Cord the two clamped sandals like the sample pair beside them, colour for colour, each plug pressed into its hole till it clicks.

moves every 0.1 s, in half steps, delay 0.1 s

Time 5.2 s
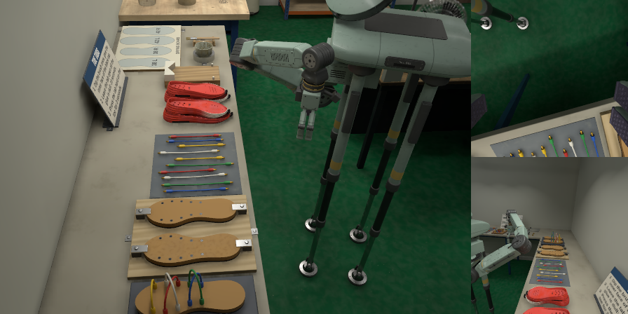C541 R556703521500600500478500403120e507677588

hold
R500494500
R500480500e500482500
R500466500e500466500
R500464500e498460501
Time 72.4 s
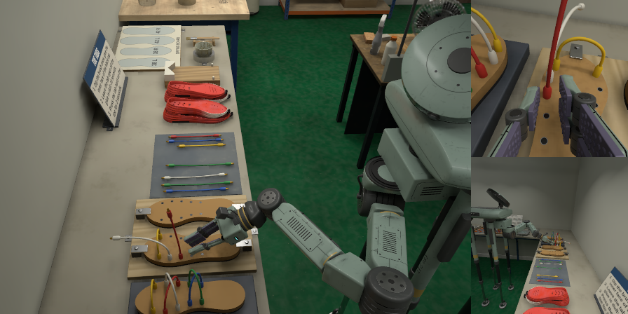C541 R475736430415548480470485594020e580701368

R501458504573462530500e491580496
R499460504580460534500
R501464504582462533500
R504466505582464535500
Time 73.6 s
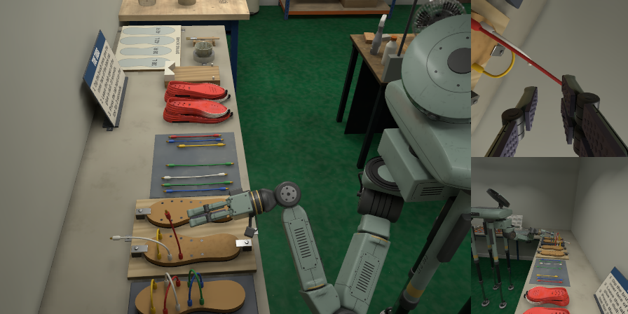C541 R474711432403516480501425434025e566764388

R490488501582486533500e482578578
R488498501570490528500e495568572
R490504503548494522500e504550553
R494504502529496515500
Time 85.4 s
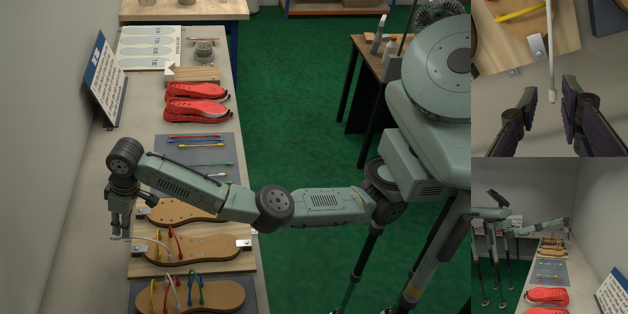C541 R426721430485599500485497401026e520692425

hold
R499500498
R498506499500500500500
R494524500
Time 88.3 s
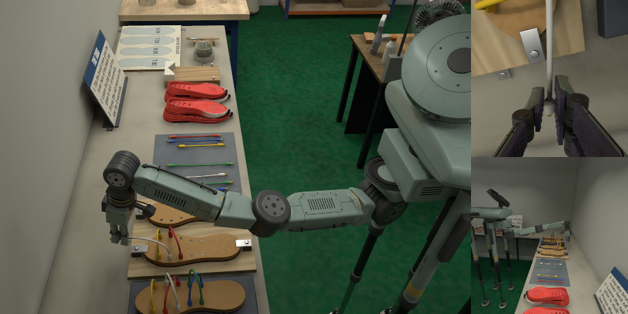C541 R425729429483599498482495402011e521697420

R535448513492550515500e536490428
R545440527487570520500e548488418
R554450537482578524500e554500417
R562466543476582525500e555514420
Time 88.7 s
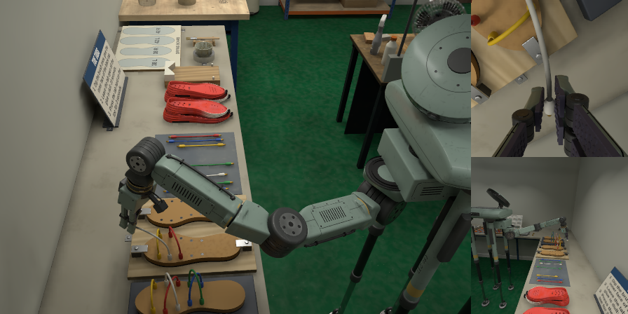C541 R434717434468595499442479421011e530696403

R572486542472582526500e556518424
R582498540470582525500e564524424
R584506533466580526500e566526430
R573512523460576528500
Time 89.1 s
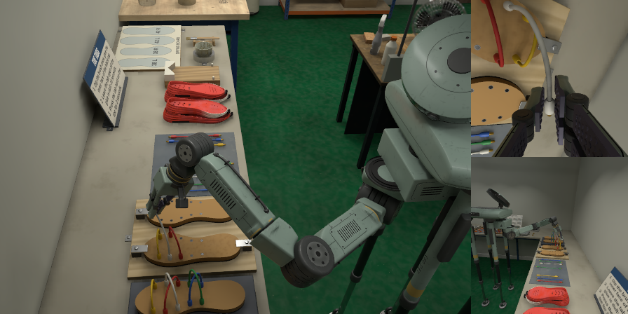C541 R451716443449586502416451475011e544701387

R556516514456574527500
R543516505452570528500
R530520502448568531500e556520462
R517520501447566532500
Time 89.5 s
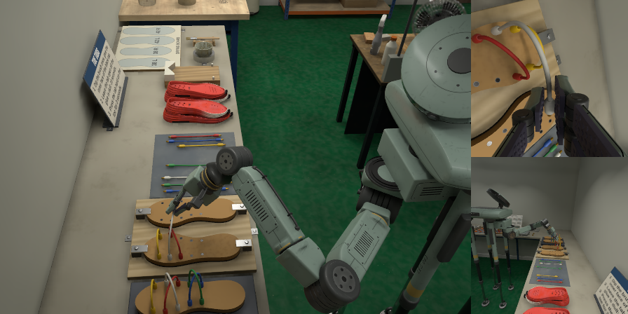C541 R461719445433574505433436539011e557706377

R509524504442562531500
R505526505438558532500
R508526506435556535500
R513526503433554535500e556498476
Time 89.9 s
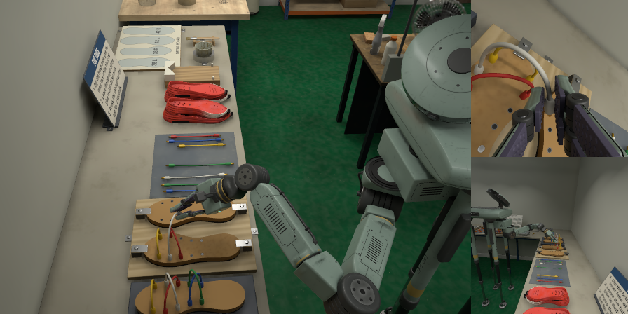C541 R463725446419558507476456586011e567710371

R512532499434546533500e550500480
R509538495440538529500e543504484
R502544491458526520500e530514489
R495544489476516511500e521522492
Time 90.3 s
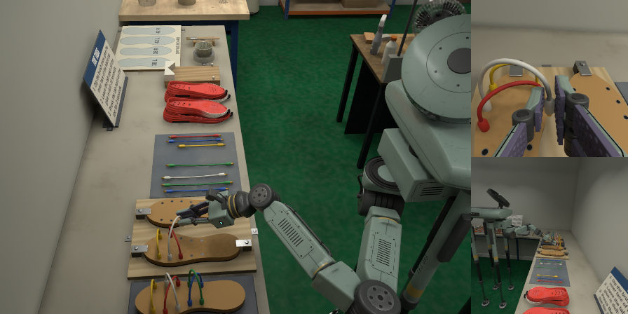C541 R465733445411544510508495600011e576711368

R493534490
R495522489
R498508494500500500500
hold
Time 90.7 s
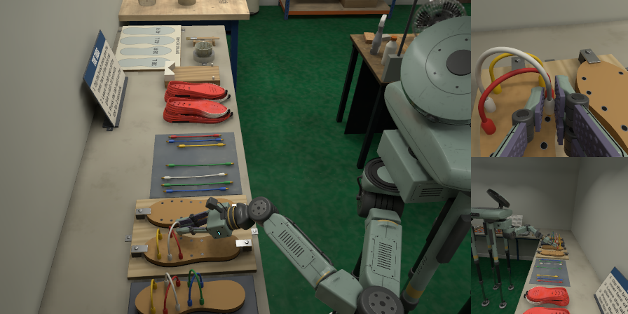C541 R464738443410542511512500599011e578714367

hold
hold
R499504498
R499508496
R499510498
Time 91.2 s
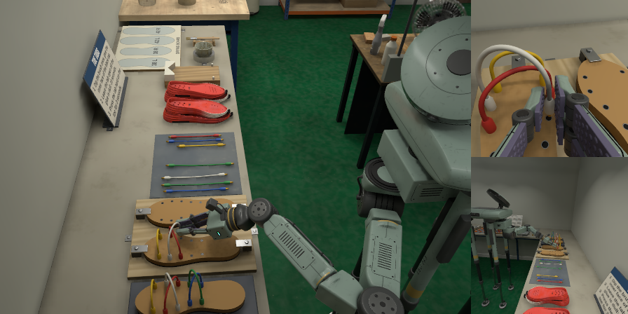C541 R464739443410543511512500599011e578715367

R500508500
R500508500
R499508498
R500508500
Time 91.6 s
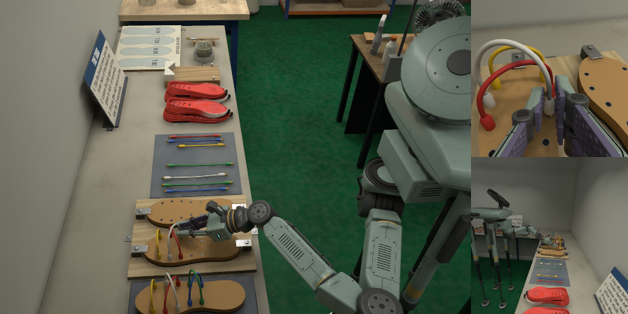C541 R464740443410542511512499599011e578716367

R500510500
hold
hold
hold
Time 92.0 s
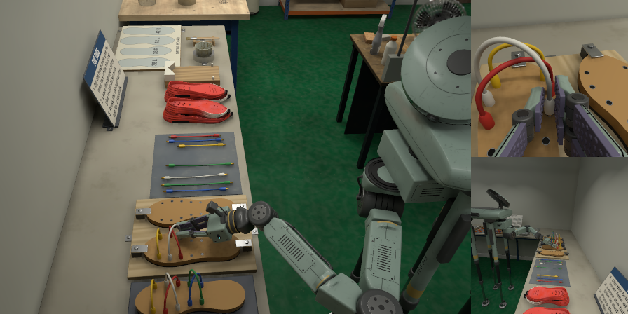C541 R464741443410542511512500599011e578717367

R500508500
R500512500
R500516500
R500520500
R498522499
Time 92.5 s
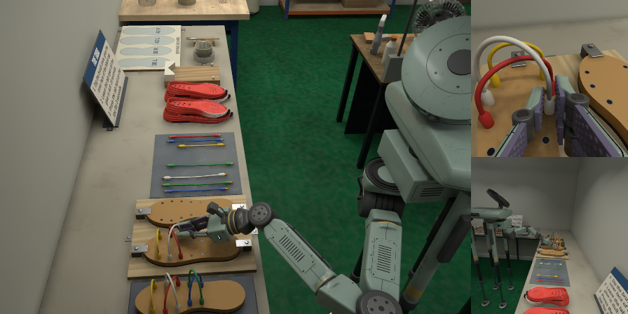C541 R464742443409541511512500599011e578718367

R498524499
hold
hold
R498512501
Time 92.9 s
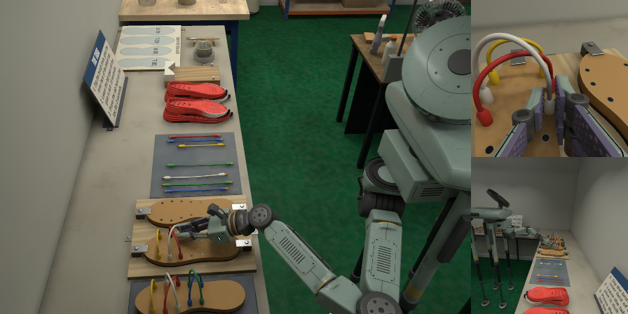C541 R464743443409541511512500599011e578719367

R498506501
R498502501
R498500501
R500498500
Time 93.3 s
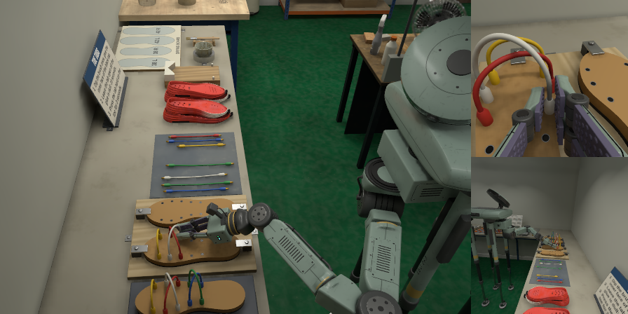C541 R464743443410542511512499599011e578718367

hold
hold
hold
R500498500500500500510
R500498500500500500509
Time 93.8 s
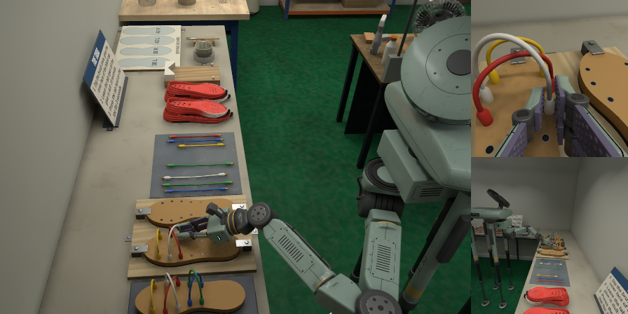C541 R464742443410543511512499599012e578717367

R500500500
hold
R502500499
R512496499498500494500
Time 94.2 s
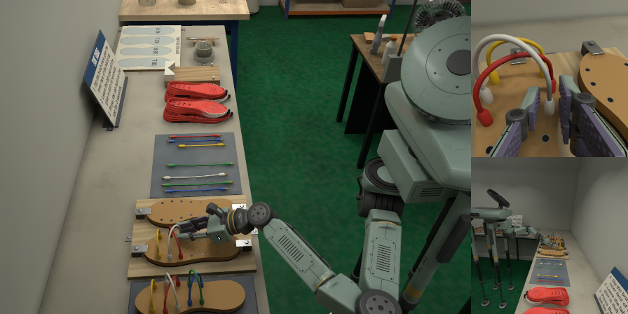C541 R464742443410543511512499599020e578717367

R524490497498500486500
R538484504497498476500
R546478516498498463504
R535476544499496451500
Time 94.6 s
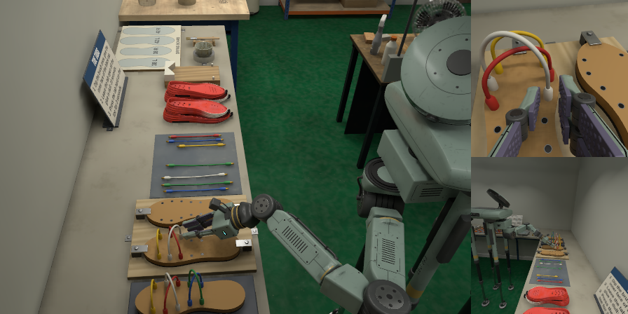C541 R472739444419558509511499599021e579701368

R521476575500496446500
R517482599499496452500
R519492607500494463500e388478567
R521498604500494469500e394500567
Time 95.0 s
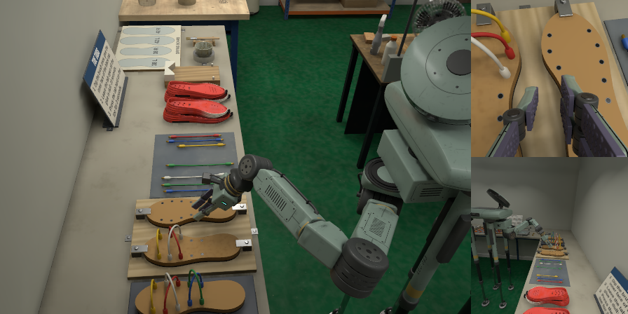C541 R476735463443582506506496600024e558686382

R521502604500496471500e397506577
R521502606499496473500e404510581
R523502606499496473500
R521502606499496473500
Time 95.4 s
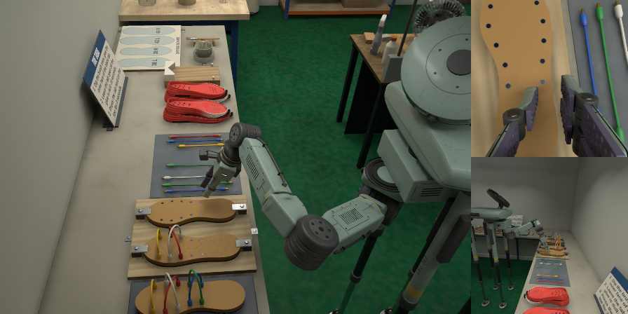C541 R481736486462592504502496600024e537687400

R521500604499494473500
R523502606499494473500e444492603
R523504606499496473500e452496603
R522508602501496475500e458506601
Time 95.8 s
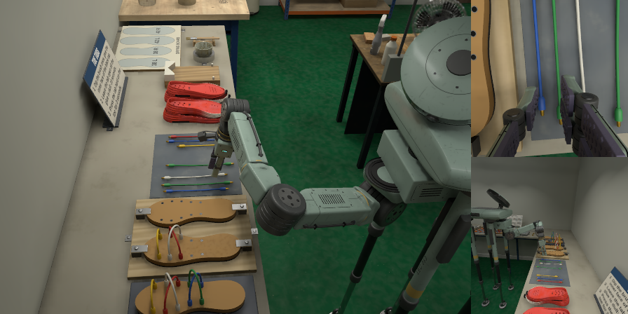C541 R486736510482598502497497600024e524685422

R520516594501496475500e464516595
R519530582499496475500e470522587
R518542572498496478500
R513540553499496482500
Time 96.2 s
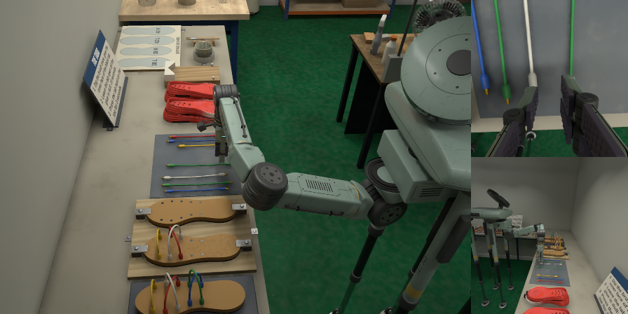C541 R490742528500600501493499600024e517690442

R507528533499498488500
R504512513
R501502504502500499500
hold
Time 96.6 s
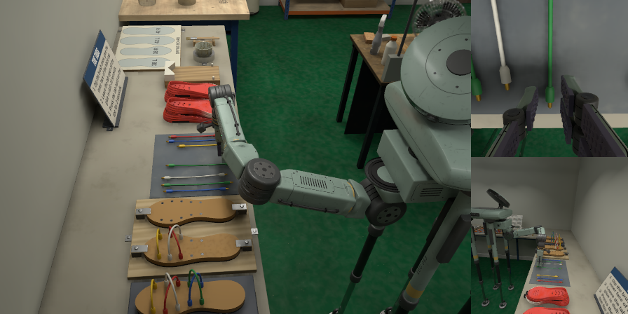C541 R491746533506600500492500600024e515694447

hold
R502518499
R502536499
R500540500
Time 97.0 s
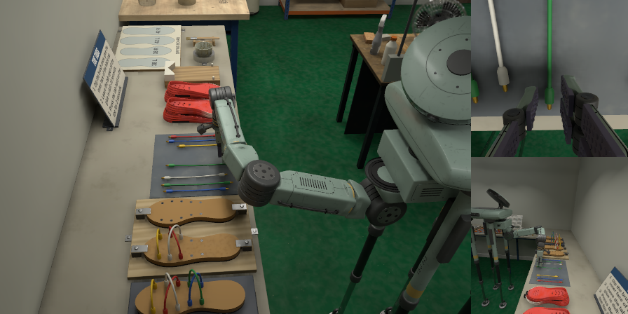C541 R491749533506600501493500600024e515696446

R500530500e498510499
R500516500
hold
hold
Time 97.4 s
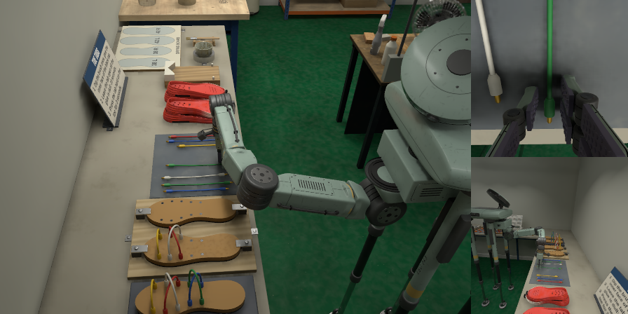C541 R491754533506600501492500600024e514697446

R500500500500500500476
hold
hold
hold
hold
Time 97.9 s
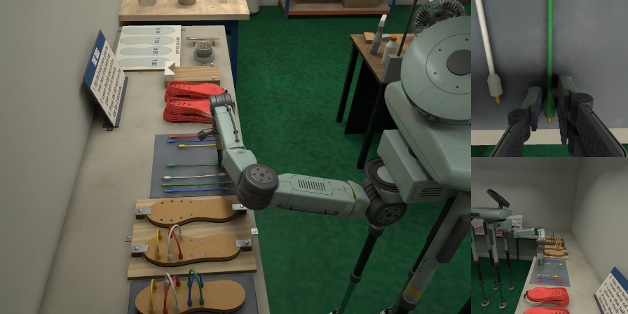C541 R491754533506600501492500600011e514697446

hold
hold
hold
hold
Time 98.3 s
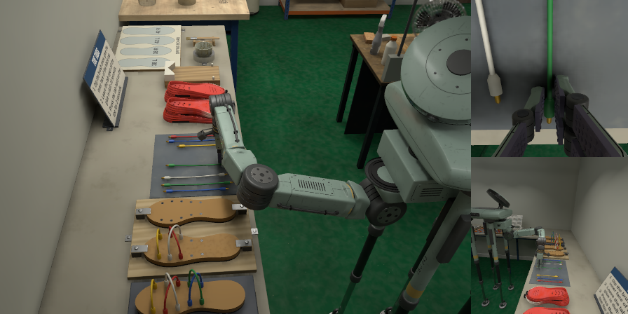C541 R491754533506600501493500600010e514697446

hold
R500488500
R499474498499500502500
R497452497498498515500e510462497
R496432495498498530500e518440489
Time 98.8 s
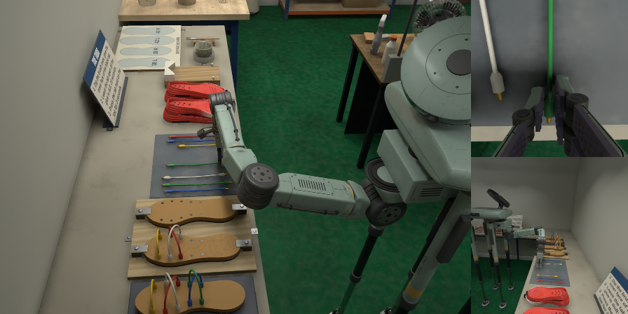C541 R491750532504600500492500600010e515693446

R495416491495498549500e525428485
R494412485494496566500e524440481
R489416468489490574500e520458482
R486424450487484572500e521458480
